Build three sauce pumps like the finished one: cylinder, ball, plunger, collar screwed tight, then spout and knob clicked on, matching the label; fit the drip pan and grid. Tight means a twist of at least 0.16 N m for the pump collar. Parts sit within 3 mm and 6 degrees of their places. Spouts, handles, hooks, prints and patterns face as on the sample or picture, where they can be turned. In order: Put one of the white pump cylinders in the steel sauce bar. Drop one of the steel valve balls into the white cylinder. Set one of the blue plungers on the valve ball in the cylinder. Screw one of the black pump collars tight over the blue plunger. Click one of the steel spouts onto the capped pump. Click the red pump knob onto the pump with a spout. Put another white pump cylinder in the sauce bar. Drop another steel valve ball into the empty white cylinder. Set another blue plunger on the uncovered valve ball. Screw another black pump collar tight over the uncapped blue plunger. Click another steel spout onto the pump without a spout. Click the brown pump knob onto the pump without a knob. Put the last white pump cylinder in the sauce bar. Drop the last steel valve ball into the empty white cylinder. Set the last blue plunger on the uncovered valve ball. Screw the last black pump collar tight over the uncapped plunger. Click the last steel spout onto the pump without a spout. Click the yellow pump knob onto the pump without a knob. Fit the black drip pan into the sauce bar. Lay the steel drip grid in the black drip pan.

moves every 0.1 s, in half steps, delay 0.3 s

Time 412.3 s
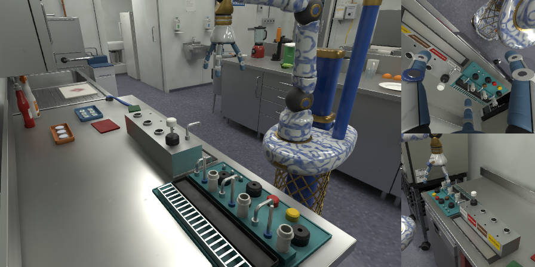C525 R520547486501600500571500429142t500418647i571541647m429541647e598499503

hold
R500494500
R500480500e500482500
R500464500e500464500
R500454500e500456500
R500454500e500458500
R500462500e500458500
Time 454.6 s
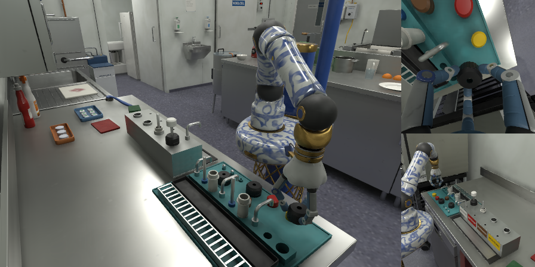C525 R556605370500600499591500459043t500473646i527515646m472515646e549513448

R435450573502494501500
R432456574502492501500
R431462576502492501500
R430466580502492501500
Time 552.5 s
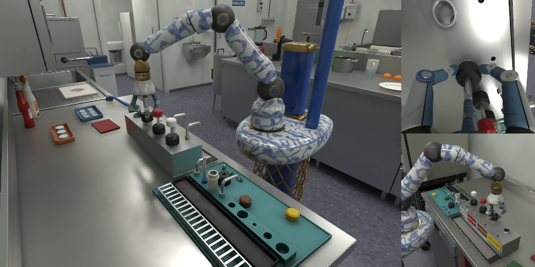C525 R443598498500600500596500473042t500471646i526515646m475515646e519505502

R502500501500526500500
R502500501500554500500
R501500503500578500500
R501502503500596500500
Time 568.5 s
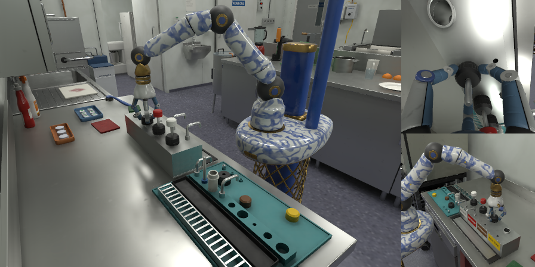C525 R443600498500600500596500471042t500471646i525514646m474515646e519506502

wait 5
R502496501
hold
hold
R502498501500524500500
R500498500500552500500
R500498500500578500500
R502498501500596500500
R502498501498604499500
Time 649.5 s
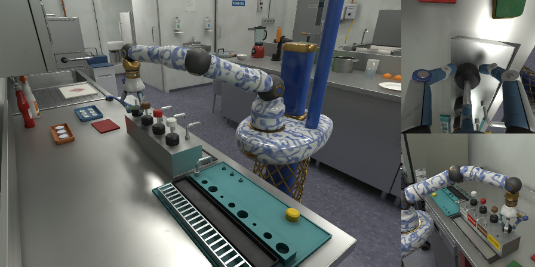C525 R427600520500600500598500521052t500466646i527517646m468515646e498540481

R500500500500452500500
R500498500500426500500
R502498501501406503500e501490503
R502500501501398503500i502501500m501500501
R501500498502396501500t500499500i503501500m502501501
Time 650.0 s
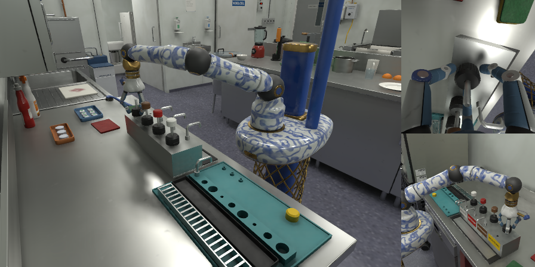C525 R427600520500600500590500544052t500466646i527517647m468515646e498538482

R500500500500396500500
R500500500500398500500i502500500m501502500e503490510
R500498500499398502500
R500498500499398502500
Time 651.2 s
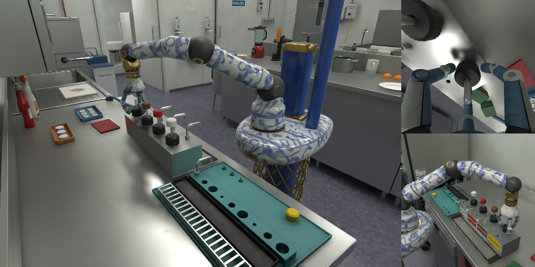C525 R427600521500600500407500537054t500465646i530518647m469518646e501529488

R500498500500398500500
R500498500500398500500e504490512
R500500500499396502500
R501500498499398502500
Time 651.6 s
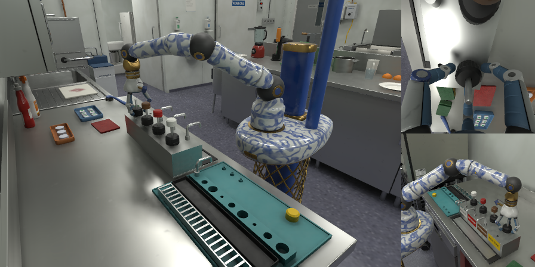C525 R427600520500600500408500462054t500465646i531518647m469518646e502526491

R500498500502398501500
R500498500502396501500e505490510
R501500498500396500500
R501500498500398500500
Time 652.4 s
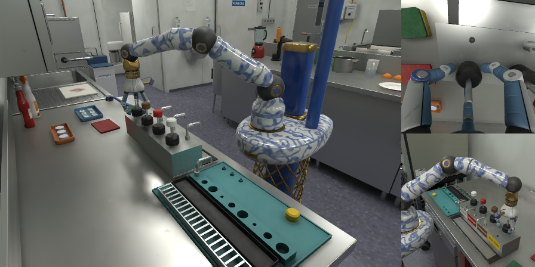C525 R427600520500600500536500407055t500465646i531518647m469518646e504522498

R501498498500466500500t500508500i496497500m507496500
Rt500510500m509495500
Rt500504500i496498500m504498500
R500500500500500500500i499500500
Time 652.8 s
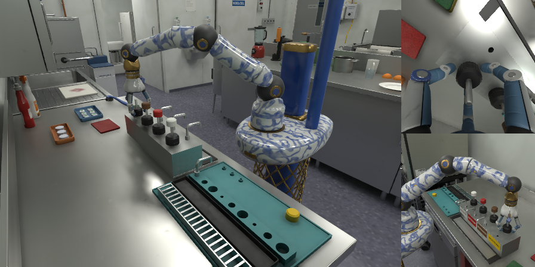C525 R427600520500600500580500440053t500466646i530517647m470517646e505521500

Rt500506498i491495497m509495497
Rt500513495i483491493m517490492
Rt500517493i478488490m522487489
hold
hold
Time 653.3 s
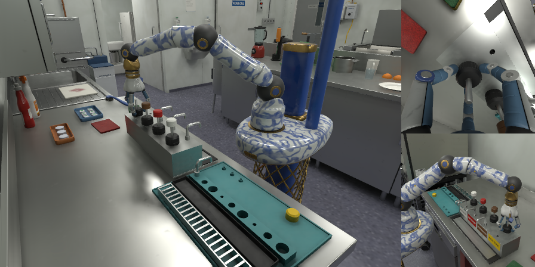C525 R427600520500600500581500441044t500471646i527515646m473516647e505521500

R500500500500524500500
R500500500500550500500t500515494
R502500501500574500500
R500500500500592500500
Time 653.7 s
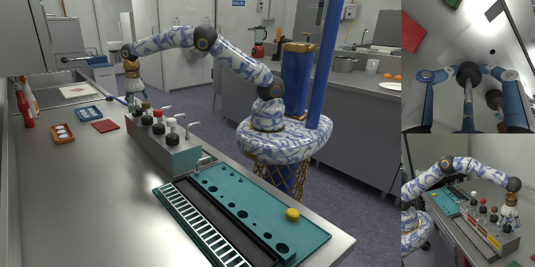C525 R427600520500600500577500436043t500472646i526515646m474515646e505521500

R500500500499600497500
R500500500499600497500e493512480
R500500500500602500500
R500500500500602500500
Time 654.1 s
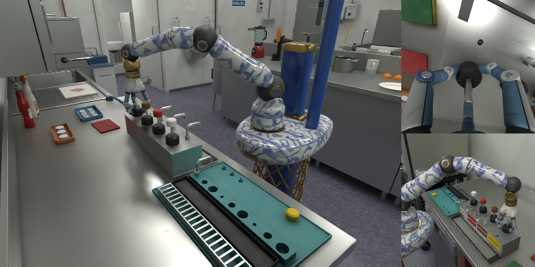C525 R428600520500600500524500403043t500472646i527515646m474515646e504522497

R499500502498600499500
R497500501498600499500e493516484
R497500501501602498500i479490491m519487491
R497500501501602498500
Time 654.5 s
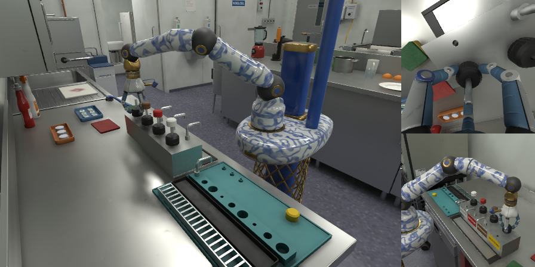C525 R428600520500600500450500413043t500472646i527515646m474515646e503524493

R497500501500602500500
R497500501500602500500
R497500503500602500500e493518486
R497500503500602500500
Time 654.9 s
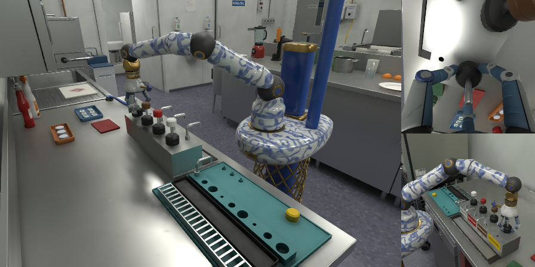C525 R428600520500600500404500471043t500471646i527514646m474514646e502527490

R499500504500600500500
R499500504498602499500
R499500504500602500500e494516489
R499500504500602500500
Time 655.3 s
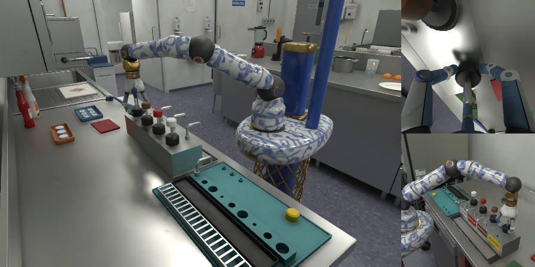C525 R428600520501600500411500545043t500471646i527514646m474514646e501530487

R499500504500602500500
R498500506500602500500
R498500506500600500500e493518491
R498500506500600500500
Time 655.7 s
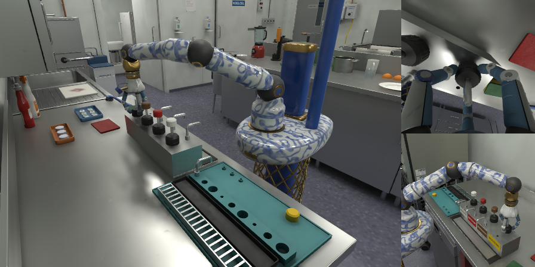C525 R428600520500600500466500594043t500470646i526514646m473513646e500533485

R498500506501602498500i482491492m521491492
R500500504501602498500
R500500504500602500500e495516490
R500500506500602500500
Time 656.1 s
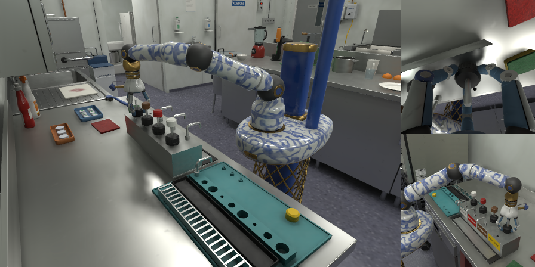C525 R428600520500600500540500592043t500470646i525514646m472513646e499536483

R500500506501602498500
R500500506501596498500
R500500504500572500500t500517494i483489493m523490491
R500500504500544500500
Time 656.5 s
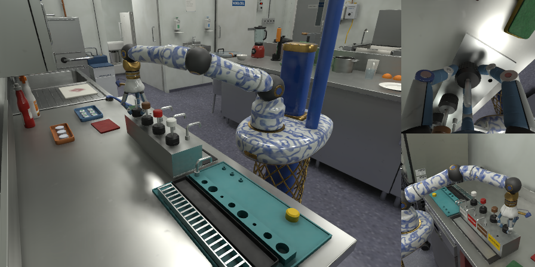C525 R428600520500600500592500539043t500471646i524515646m472513646e498539482

R500500504500520500500i484488492m523490490
R500500504500506500500
hold
hold
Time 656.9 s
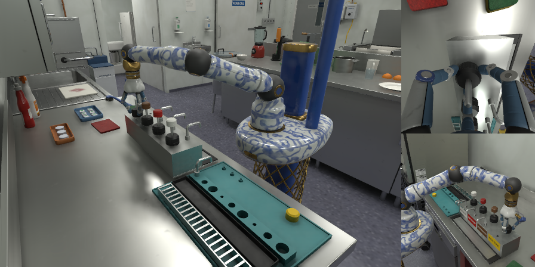C525 R427600520500600500600500502043t500472646i525515646m472514647e498540481

R500500504500512500500e496508499
R500500504500526500500
R500500504501538498500
R500500506501544498500i482487492
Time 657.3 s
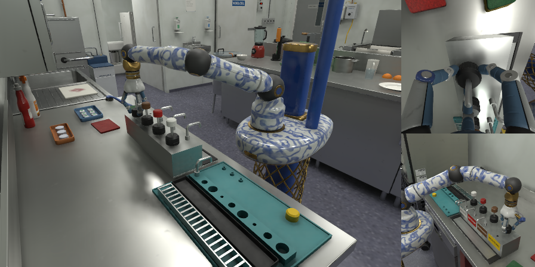C525 R427600520500600499600500498043t500472646i525515646m473515646e498540481

R500500506500536500500
R500500504500522500500
hold
hold
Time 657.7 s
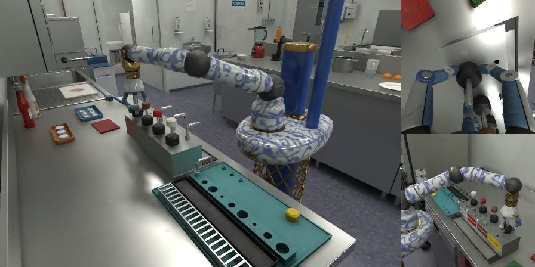C525 R427600520500600499595500470043t500472646i526515646m473515646e497541481

Rt500512496i486490494m517491494
Rt500504499i495497499m506497499
Rt500499500i501500500m499500500
Rt500499500i501500500m499501500
Rt500498500i502500500m499501500
Rt500498500i502501500m499501500
R501500503t500496500i503502500m498501500
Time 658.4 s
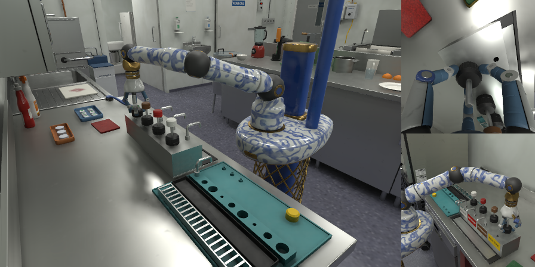C525 R427600520500600499594500466046t500471646i527516647m471516647e497541481

Rm498501499
Ri501501500
hold
R500500500500496500500
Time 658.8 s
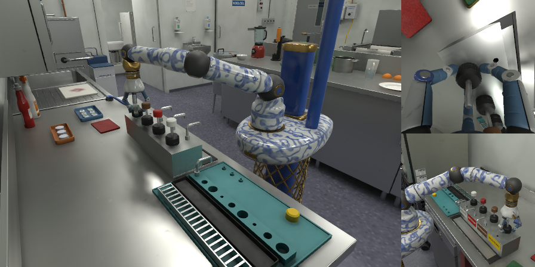C525 R427600520500600500594500467052t500468646i529517647m469518647e497541481

R500500500502476501500t500499500m501499500
R500500500502452501500i501500500
R501498498499424502500t500498500e502496501
R500498500499404502500t500499500
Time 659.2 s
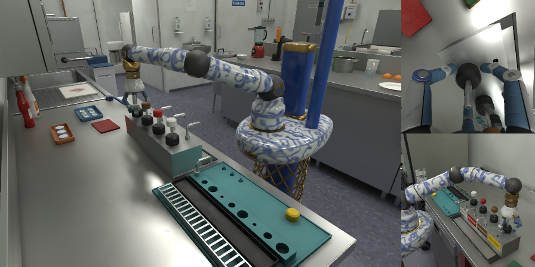C525 R427601521500600500596500474054t500466646i530518647m468518646e497541481

R500500500500396500500
R500500500502394501500
R500500500501394503500e503488503
R503500499499394502500
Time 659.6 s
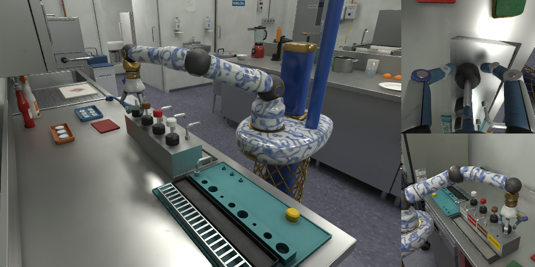C525 R427600520500600500592500538055t500465646i531518647m469518646e498539482

R500500500500394500500
R499498502502394501500e503488508
R500500500501394503500
R501500498499394502500
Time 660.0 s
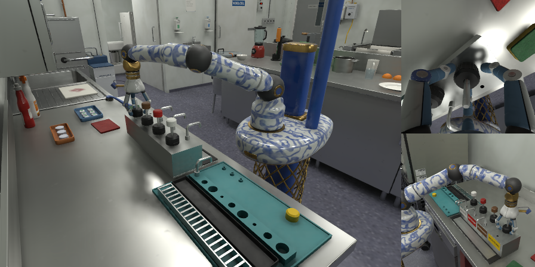C525 R427600520500600500538500593055t500465646i531518647m469517646e499536483

R502498501500394500500e503488508
R500498500502394501500
R499500497502396501500
R502500501500396500500
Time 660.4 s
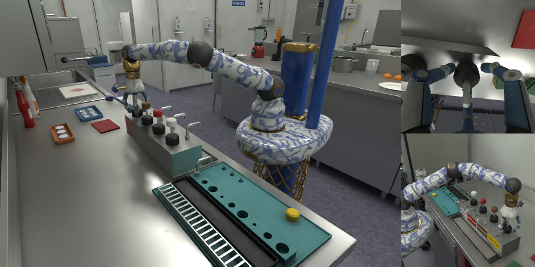C525 R428600521500600500460500591055t500465646i531518647m469517646e500533485

R502498501500394500500e504488512
R500498500499392502500
R500500500499394502500
R500500500500394500500e505490510
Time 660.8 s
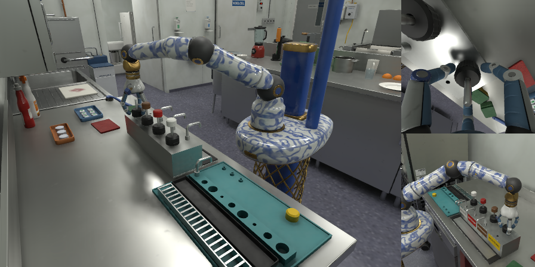C525 R428600521500600500407500536055t500465646i531518647m469517646e501530487

R501500498502394501500
R499498497502394501500
R500498500500396500500
R500500500500394500500
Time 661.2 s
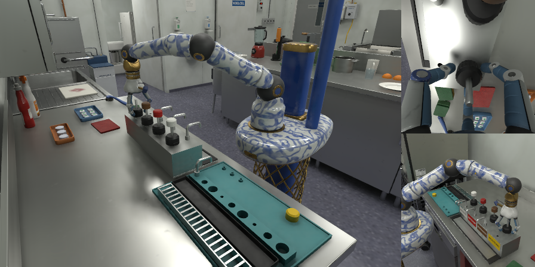C525 R427601520500600500409500458055t500465646i531518647m469517646e502527490

R500500500499394502500e506490513
R500498500499394502500
R500498500502394501500
R500498500502394501500
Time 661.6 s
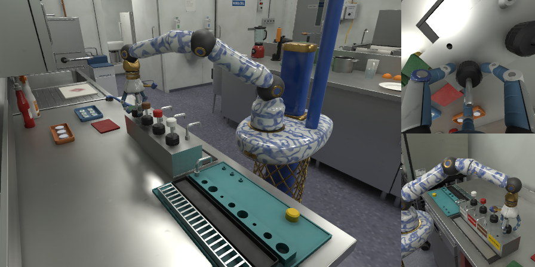C525 R427601520500600500466500406055t500465646i531518647m469517646e503524494

R500500500499394502500
R500500500499398502500e504492512
R502500501502414501500
R501500498502436501500t500502500i498499500m502499500
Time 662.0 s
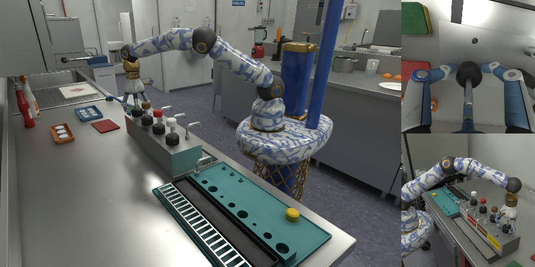C525 R427600520500600500543500410055t500465646i531518647m469517646e504522498

R500498500500464500500t500508500i493496500m507496500
Rt500502500i497499500m502499500
Rt500507498i491495497m509495497
Rt500510496i485491494m516491494
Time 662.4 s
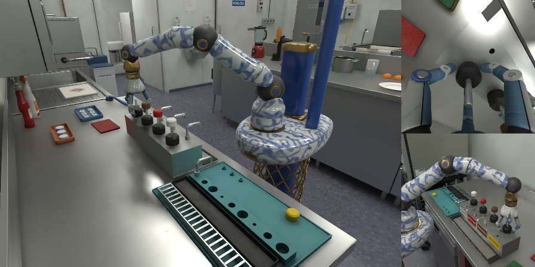C525 R427600521500600500581500441051t500467646i529517647m471516646e505521499

Rt500515494i479488491m521488491
R500498500500504500500t500513495
R500498500500524500500m519490492
R500498500500548500500
R499500502500572500500i480491492
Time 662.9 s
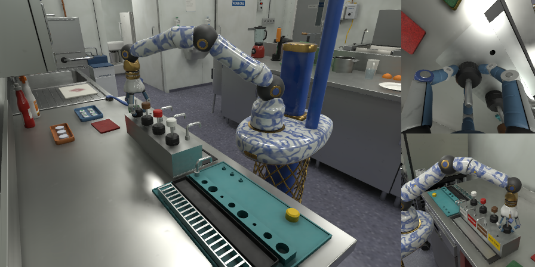C525 R428601520500600500581500441043t500472645i526515646m473515646e505521499

R499500502500592500500m518489492
R500500500500600500500e495510479
R500500500498602499500
R500500500498602499500
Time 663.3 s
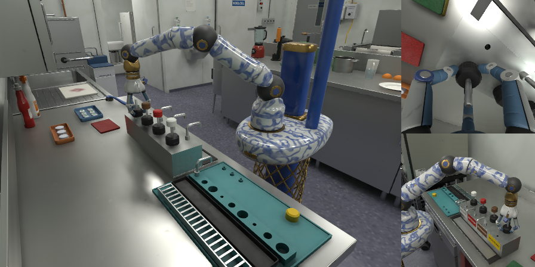C525 R428601520500600500550500414043t500472645i527514646m474515646e504522497

R497500501501600498500
R497500501501602498500e493516480
R497500501500602500500
R497500501500602500500i478492491
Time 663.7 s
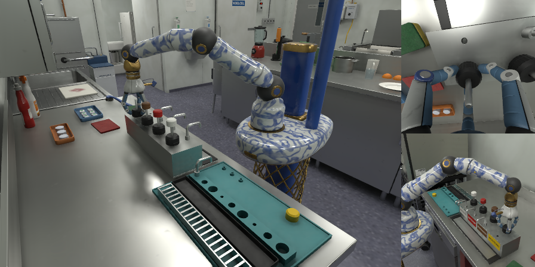C525 R428601520500600500477500403043t500472645i527514646m474515646e503524494

R499500502498600499500
R499500502498602499500e493516484
R499500504500602500500
R497500503501602498500
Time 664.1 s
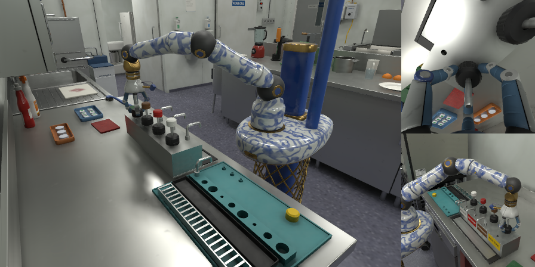C525 R428601520500600500416500445043t500471645i527513646m475515646e502526490

R497500503501602498500
R499500504500602500500
R499500504500602500500e494516487
R499500504498602499500
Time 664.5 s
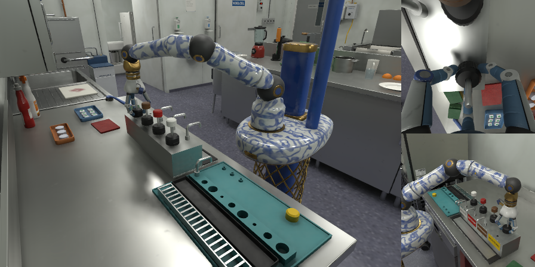C525 R428601520501600500402500518043t500470645i527513646m475514645e501530487

R499500504500602500500
R500500504500602500500t500515495i479494492m517491493
R499500504501600498500e493520491
R498500506501602498500
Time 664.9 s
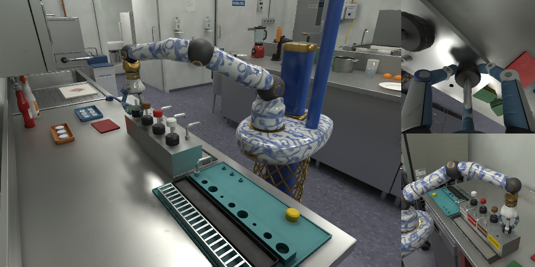C525 R428601520500600500441500581043t500470646i526513646m474513645e500533485

R500500504500602500500
R500500504500602500500
R500500504500602500500i482493492m520492492e494518493
R500500504500602500500
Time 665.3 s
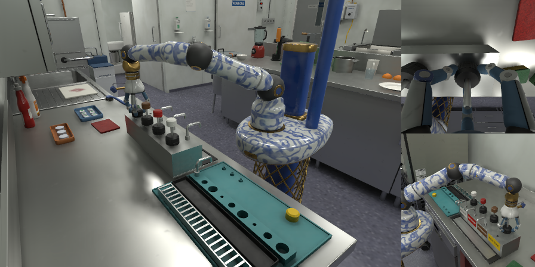C525 R427601520501600500512500599043t500470646i525514646m472512646e499536483

R500500504500596500500
R500500504498572499500
R500500504501546498500i479499492m516483492
R500500504501524498500i477501492m513480492
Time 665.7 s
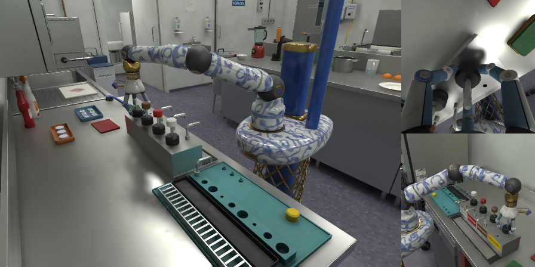C525 R427601520500600500576500565042t500471646i526511646m475517646e498539482

R501500503i479503493m513478491
Ri479505493m512476491
hold
Ri480506494m512475491
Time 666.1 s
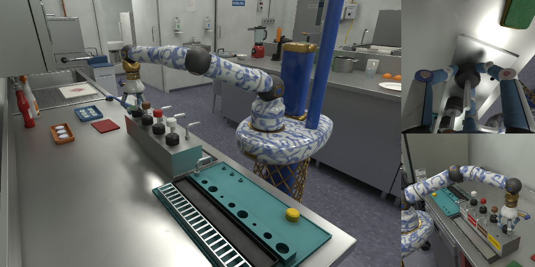C525 R427601520500600500592500540042t500471646i525508645m476521646e498539482

R500500500500510500500m512474491
R500500500500518500500
R500500500500522500500
R501500498500522500500i481506494m512473490e498508493
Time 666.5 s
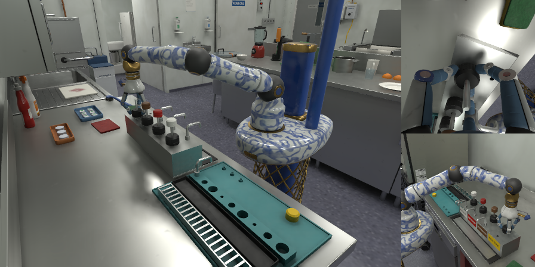C525 R427601521500600500592500539042t500471646i524510645m475520646e498539482

hold
hold
Ri487498495
R496500499500504500500t500516494i491493496
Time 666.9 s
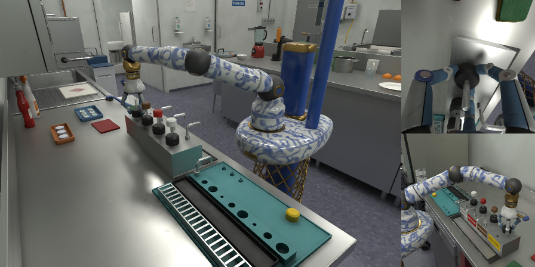C525 R428601521500600500596500528042t500470646i520517645m476520646e498540481

hold
Ri492492497
Rt500512496i494494498m511482493
Rt500504499i498498499m503494499
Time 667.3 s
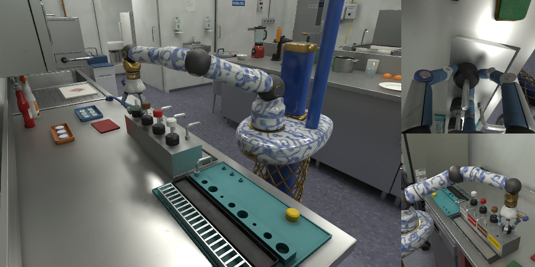C525 R428601521500600500596500528042t500470646i518519644m476520646e498540481

Rt500499500i500501500m499500500
Ri500501500m498500500
Rt500498500i501501500m497499500
Rt500497500i502501500m497499500
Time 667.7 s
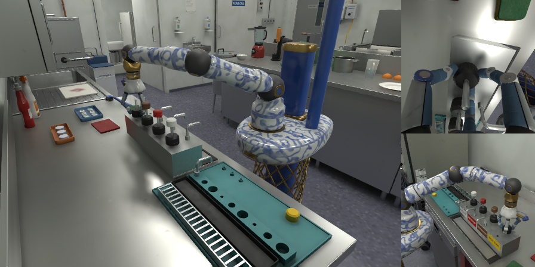C525 R428601521500600500596500527044t500469646i519519645m476522646e498540481

hold
Rt500499500
hold
hold
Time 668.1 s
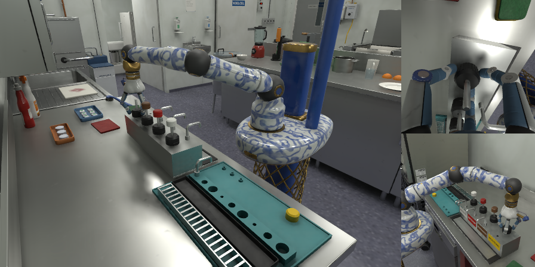C525 R427601520500600500596500527050t500466646i521521645m473522646e498540482

hold
hold
hold
Rm500499499
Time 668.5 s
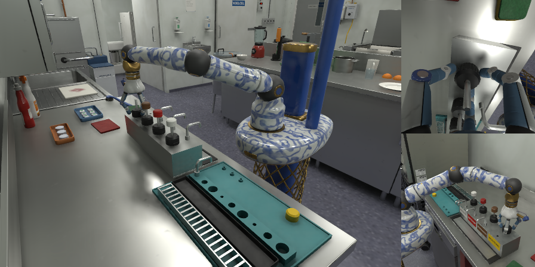C525 R427601520500600500596500526050t500466646i521521645m472522646e498540482

hold
hold
hold
R500478500m500499500
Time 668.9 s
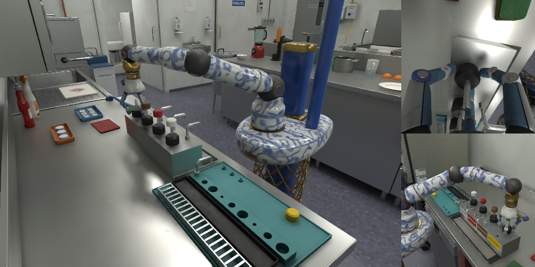C525 R427601520500600500596500526050t500466646i521521645m472522646e498540481

R500456500
R502442501
R502436501t500502501i504493502m499496501
R502434501500498500500t500504501m501495501
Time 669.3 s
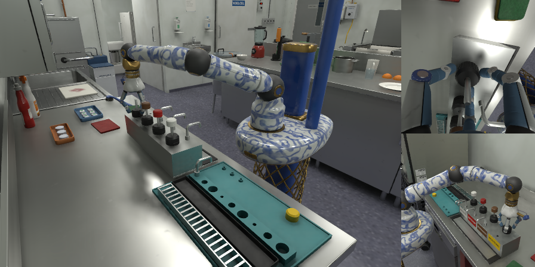C525 R427597520500600500596500526050t500466646i521521645m472521646e498538482

R505436493500494500500t500504500m501495501
R520446471500476500500m503497500e521474480
R538460446500456500500t500503499i497498499e537468446
R554476424500438500500t500508497i490494496m509495497e553460426
